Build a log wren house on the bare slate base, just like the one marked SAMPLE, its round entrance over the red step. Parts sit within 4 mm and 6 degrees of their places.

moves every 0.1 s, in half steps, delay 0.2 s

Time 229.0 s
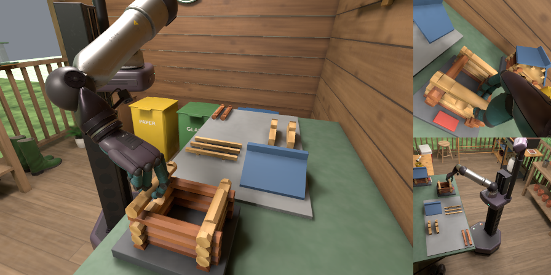C526 R472572339504600499595496468021t514529624i523564626m506564625r490543556l478542551e469483419

hold
R499496504
hold
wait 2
R499500501504502498500
R499504504507504498500
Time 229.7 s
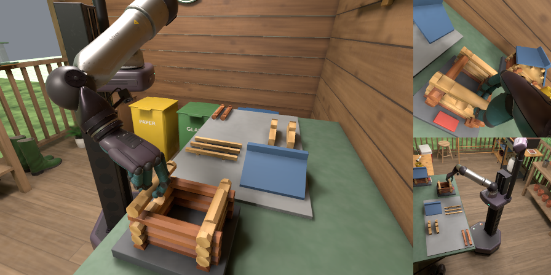C526 R472572339504600499595496468021t514529624i523564626m506565625r490543556l478542551e470483419

R499508504
R499510501
R499516501
R499522501
R499524501
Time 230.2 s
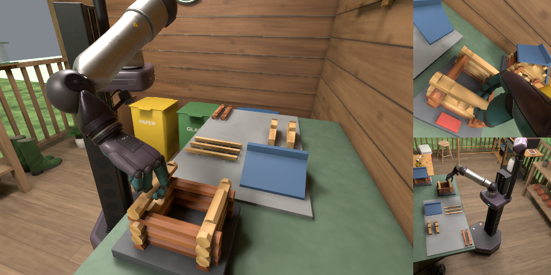C526 R473574340505600502594496466021t514529624i523564626m506565625r490543556l478542551e469484418

R497520500
R497512500
hold
hold
Rt502516496i500492498m499493498
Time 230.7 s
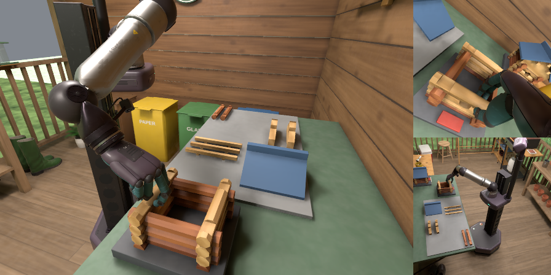C526 R472578339505600502594496466022t514528624i524564626m506565625r490543556l478542551e469487417

Rt501505499i500497499m500498499
Rt500499500i500501500m500501500
Rt500497500i499503500m500503500
Rt500496500i499504500m500504500
hold
Ri500503500r500499502l500499501
Rr500497503l500500503
R497494503r500499505l500499503
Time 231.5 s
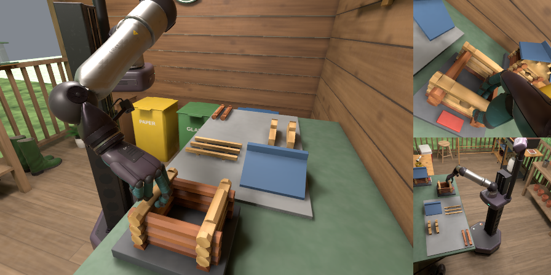C526 R472578339505600502594496466030t514524624i523569626m506569625r490543556l478542551e469487417

R499478504r500499503l501498506
R502458510t501500500r500501505
R511438536r500499505l500500503
R518432567l500500502
R529442600r500500502
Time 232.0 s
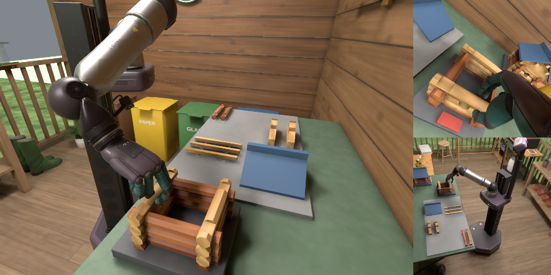C526 R473572341505600502594496466031t515524624i523570626m506569625r490541563l478540558e470482420

R534460618r500500501e552432589
R536476628
R539486631
R538492632501500501500l501500501
R538498632
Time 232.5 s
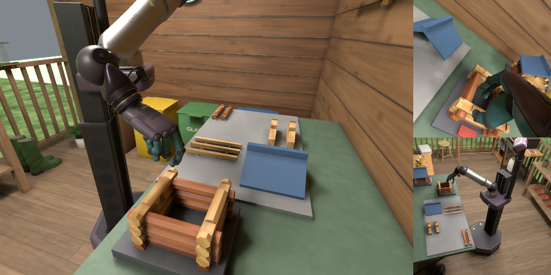C526 R481564366505600501594496466031t515524624i523570626m506569625r490540566l478539559e480467439

R538500632
R538504632e522460602
R538506632500498503500
R538508632
R536510631
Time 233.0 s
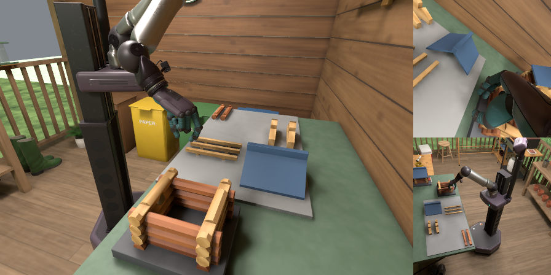C526 R490564395504600501594497466031t515524624i523570626m506569625r490540566l479539560e486457461

R536510631
R536512631e495474602
R536514631
R538516629499500501500
R538516629
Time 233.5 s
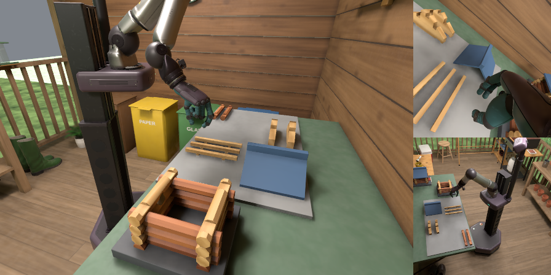C526 R498566421503600501594497467031t515524624i523570626m506569625r490540566l479539560e485450484

R536516631e475490606
R535516630e472496607
R536518628501498501500e468502608
R537520627
R536520628
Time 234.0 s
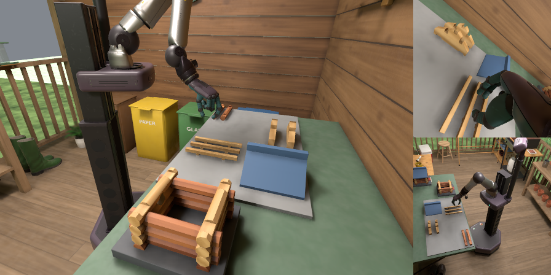C526 R507571452502600501594498467031t515524624i523570626m506569625r490540566l479539560e479447508

R538520629499500501500
R538522629
R539522628e451522595
R537524627e450526589
R537524627e451528582
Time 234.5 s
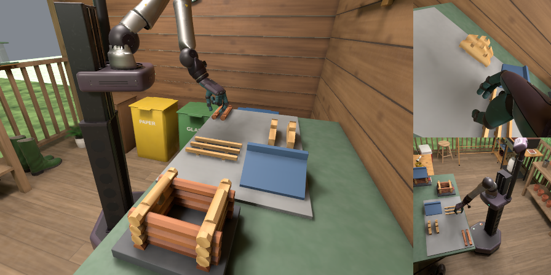C526 R515575478501600500594499467031t515524624i523570626m506569625r490540566l479539560e469450529

R536524625e452530575
R537524627500498500500e455534569
R536526625e458538562
R536528625e462540558
R536530623501500501500e469546553
